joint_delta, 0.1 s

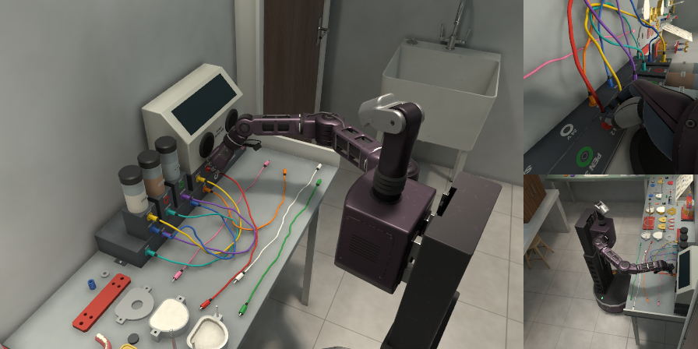R joints 84 33 -88 64 103 -51 -93, 660 -128 113, 62 -10 -78, -18 95 -26, 0, tips 17 33 105, 17 48 106, 5 38 53, -8 35 48, -18 35 43. Torso joints 669. Base. Camera -147 734 1012, 45 -64 -62, -81 -58 0

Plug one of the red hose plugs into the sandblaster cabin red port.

R498499502496498506497501t497515494i500483493m500500501r500501500l500500500
